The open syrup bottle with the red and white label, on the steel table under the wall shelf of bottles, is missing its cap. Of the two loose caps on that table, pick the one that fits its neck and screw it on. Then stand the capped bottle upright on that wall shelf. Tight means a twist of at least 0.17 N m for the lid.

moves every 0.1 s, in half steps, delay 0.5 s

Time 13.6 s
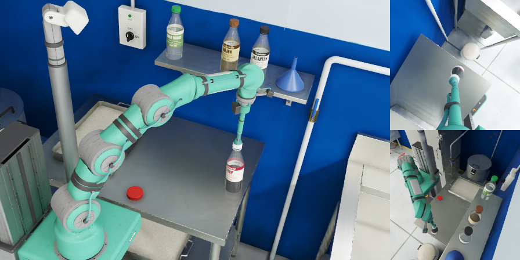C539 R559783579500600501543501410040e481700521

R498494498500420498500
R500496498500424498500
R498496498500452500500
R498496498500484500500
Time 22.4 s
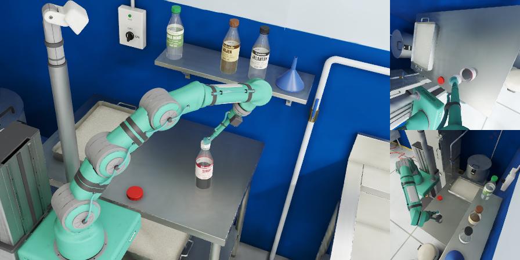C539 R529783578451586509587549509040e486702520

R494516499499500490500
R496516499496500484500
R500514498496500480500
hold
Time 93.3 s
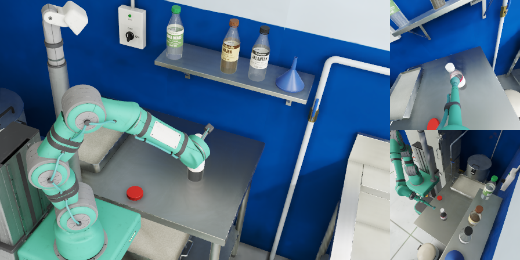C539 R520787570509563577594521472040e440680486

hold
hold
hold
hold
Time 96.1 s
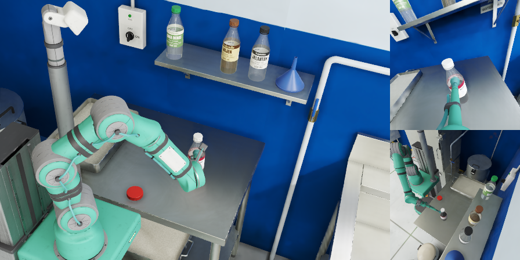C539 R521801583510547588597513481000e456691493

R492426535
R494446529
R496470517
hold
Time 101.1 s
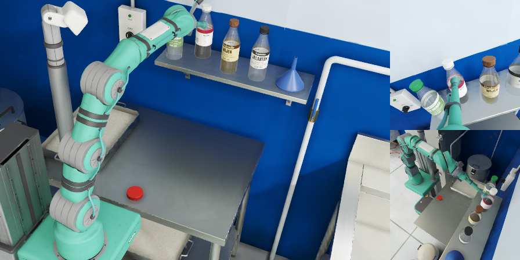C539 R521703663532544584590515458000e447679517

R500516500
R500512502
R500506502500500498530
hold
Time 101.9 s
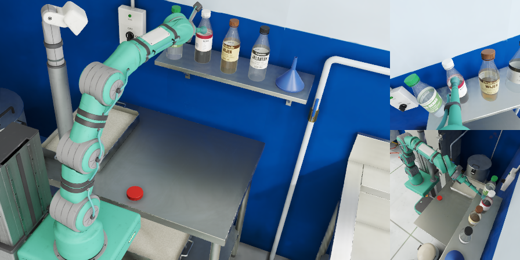C539 R521709662532543584590514458000e447678516

hold
R500500498
hold
hold
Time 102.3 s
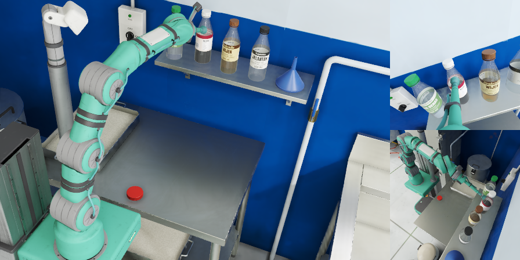C539 R521709663533543584590514458040e446678515

hold
hold
hold
R499496494
R499494492
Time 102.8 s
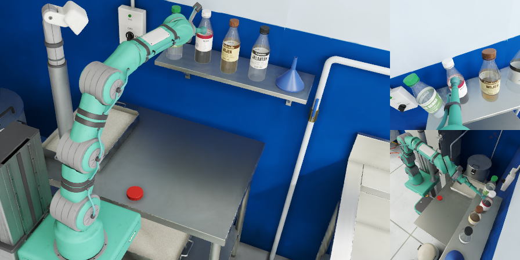C539 R521710663533543584590514458040e446678515

hold
hold
R498496496
R494492487
R489484473
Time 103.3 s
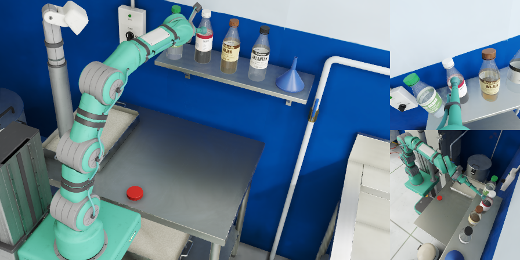C539 R521710662533543584590514458040e446678515

R482474452
R476466434
R471462425
R471462427
R477468440
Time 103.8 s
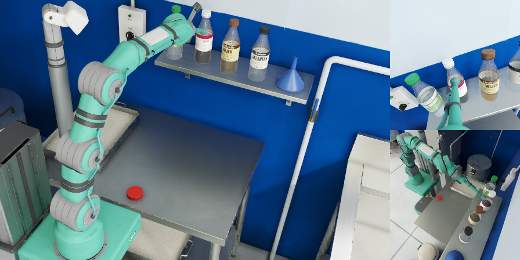C539 R520709661533543584590514458040e446678514

R483478458
R491490479
R499496492
R502498498
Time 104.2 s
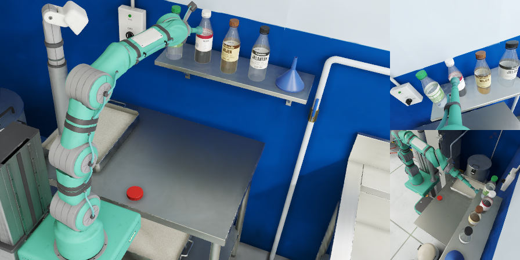C539 R516702648533542585590514458040e439673502

hold
R497498494
R489508477498494502500
R481520458499488504500
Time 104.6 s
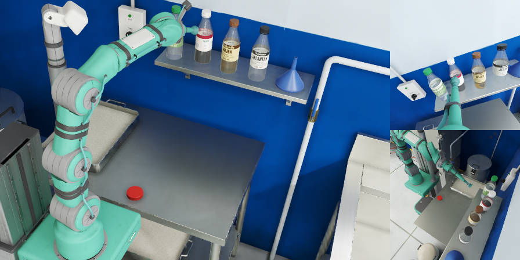C539 R512697639533542584590514458040e434671494

R475534443499482504500
R468546437497476506500
R462558440497472508500
R457570445497468508500
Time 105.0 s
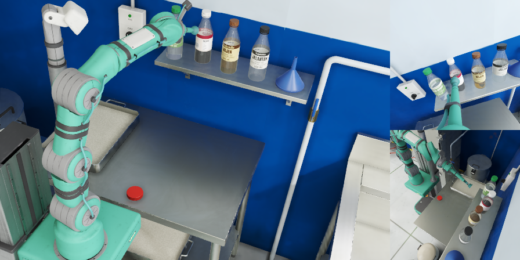C539 R512698639533543584590514458040e434671494

R454582455497466508500
R456588467497466508500
R458592483497468508500
R459596495497470508500
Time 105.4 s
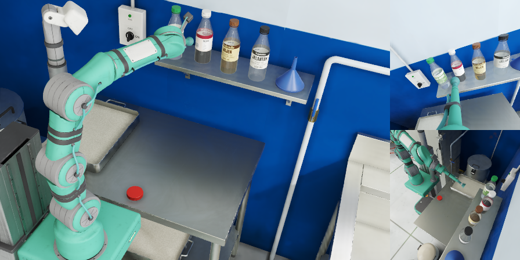C539 R506706628520545587594517470040e430671487

R460598501499470506500
R460598505501470506500
R462598505501470508500
R462598505499472508500
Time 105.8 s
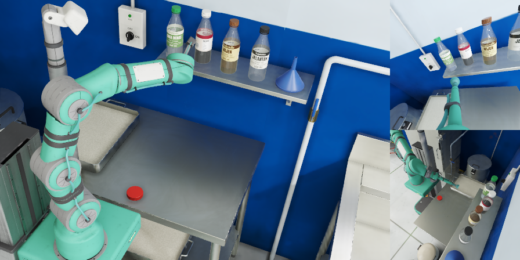C539 R497724618495547588597523493040e431672486

R460598505501472508500
R458598505501472508500
R462598505501472508500
R460596505503472510500
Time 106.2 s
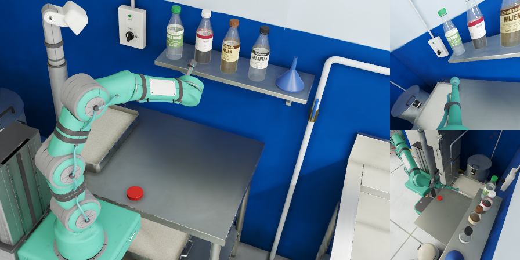C539 R488746618473547584595528515040e440675494

R460596505503472510500
R460596505503472508500
R461594507503474508500
R459592509503474510500
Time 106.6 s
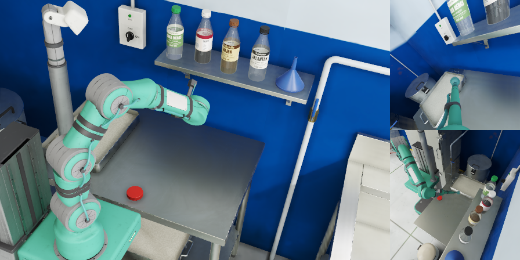C539 R479768619453544576588534535040e454683507

R459590509503474510500
R459586511505476507500
R459582511505478507500
R459580511503478508500
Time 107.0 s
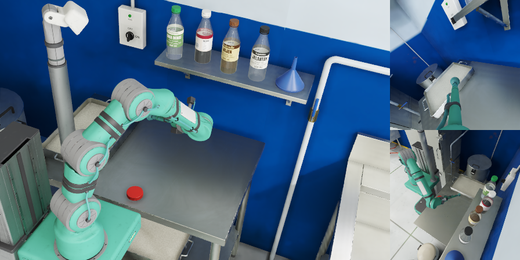C539 R470790621434539564575539554040e468697522

R465570510503482508500
R473552509503486506500
R482530504502492504500
R492510501
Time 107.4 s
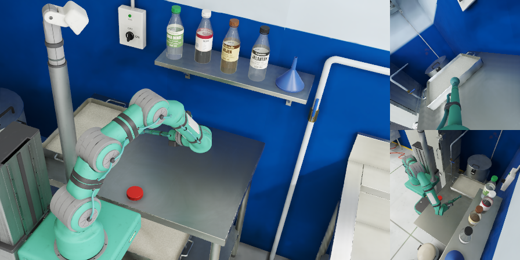C539 R461811623420533550560542569040e478716537

R498500498
hold
hold
R490500503
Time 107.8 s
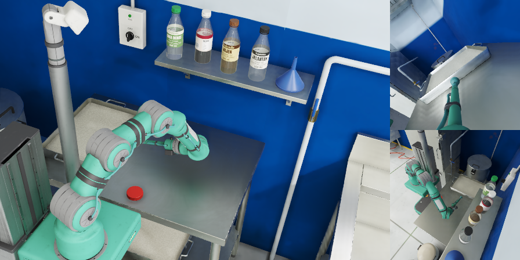C539 R454827626411526538546544578040e481734548

R473506511
R456512518
R448516523
R452514520
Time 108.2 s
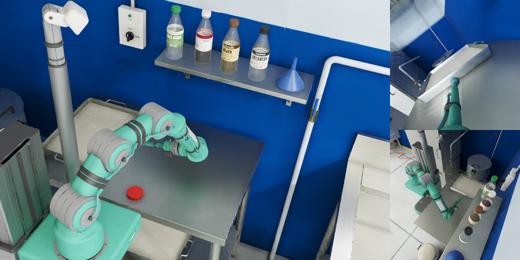C539 R453829626411526537545543578040e481736549

R463506513500500500460
R475502507
R481500506
R484498504
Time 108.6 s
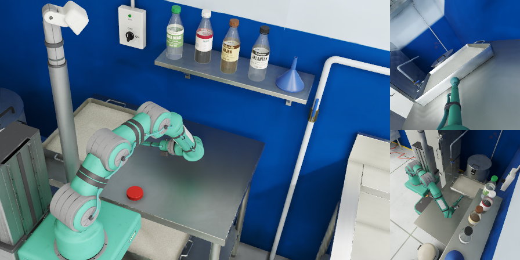C539 R447830629411526537545544578040e478736551

hold
hold
hold
hold
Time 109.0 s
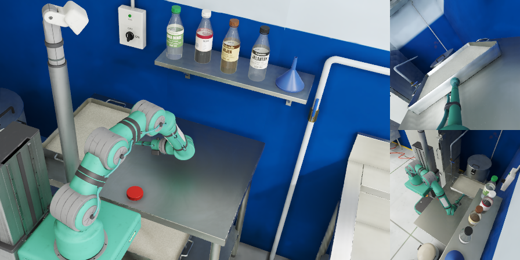C539 R439833632411526537545544578040e474737554

R500494500
R508494497
R519494492
R531494488
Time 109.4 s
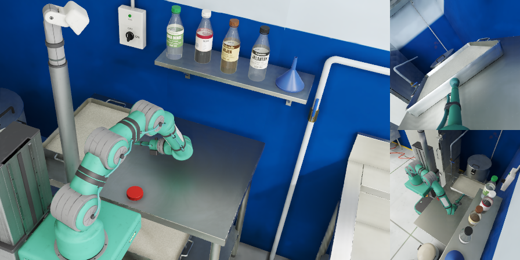C539 R437834633410525537544544578000e473738555

R538494485
R542494483
R544494482
R544494484
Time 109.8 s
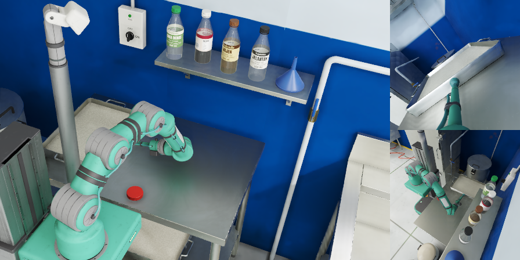C539 R437834633410523536543544579000e474739555

R540494485
R538494485
R535494486
R523494491
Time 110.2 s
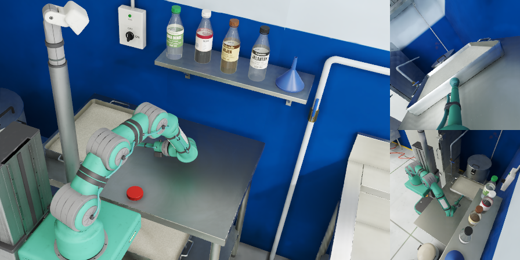C539 R443833630410524536543544579000e477739553

R513496494
hold
R506496497499500494500
R504496498499500494530
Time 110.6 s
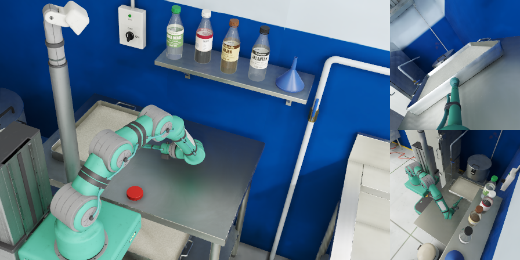C539 R450833628410524536543544579000e481740551

hold
hold
hold
Re493496493
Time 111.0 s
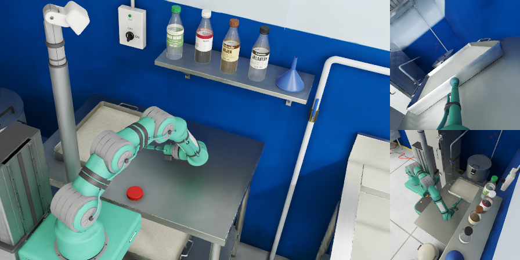C539 R453833627410523537544544579000e482741550

hold
R498498498
R509494495
R521494489
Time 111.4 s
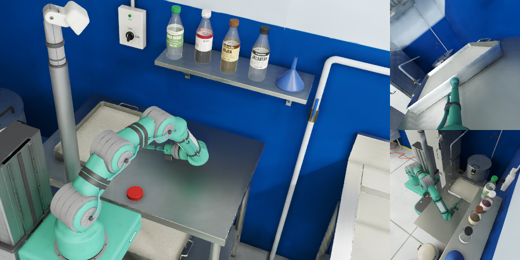C539 R453833627410524537544543579040e482741550

R532482480497504494500
R541468473496508486500
R542450467495510478500e497408460
R542444465493512475500
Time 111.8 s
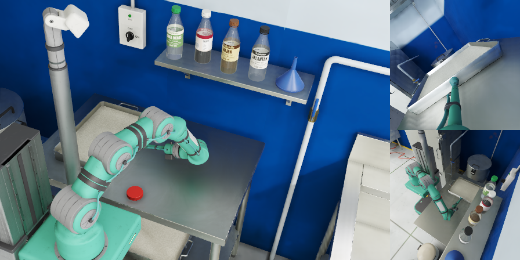C539 R454833627411526537545543579040e482740549

R544438464493514473500
R543438460491514473500
R540438465493512475500
R531452472494510481500
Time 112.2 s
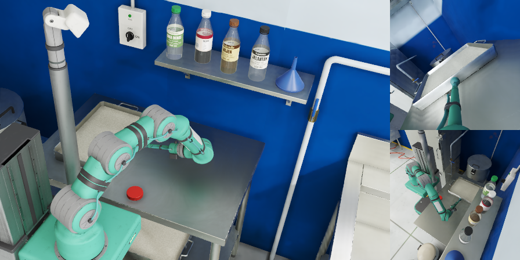C539 R460829623413530539549542576040e483734545

R520470483497506488500
R509486493
hold
Re512480513
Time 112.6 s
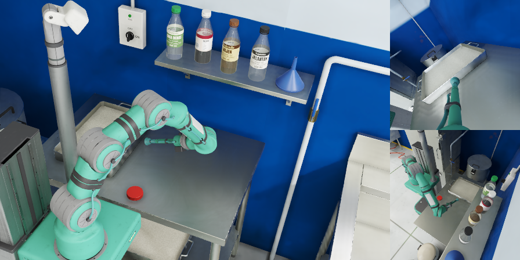C539 R470816615426549546565534568040e478710532

Re509480511
hold
hold
hold
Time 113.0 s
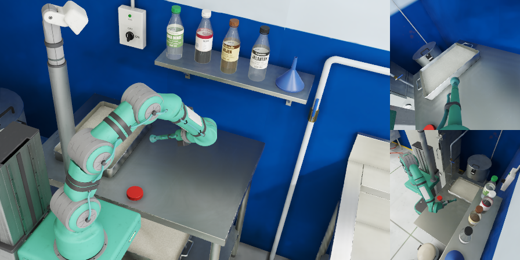C539 R475809611434557549572529563040e473701525

R498498498500500498500
hold
hold
hold
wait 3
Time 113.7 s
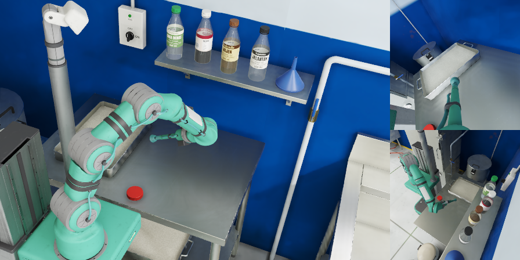C539 R475809611434557549572529563040e473701525

hold
hold
hold
hold
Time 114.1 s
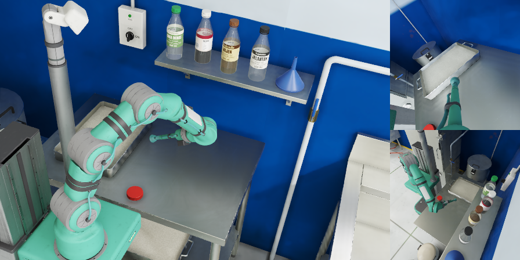C539 R475809611434558549572528563040e473701525

hold
hold
hold
hold
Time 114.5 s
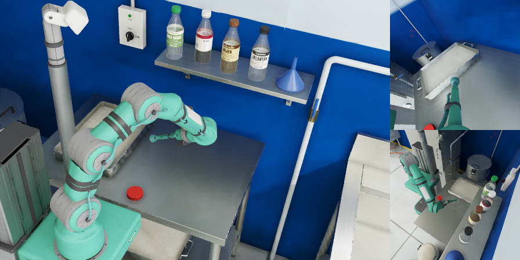C539 R475809611434558549572528563040e473701525

done
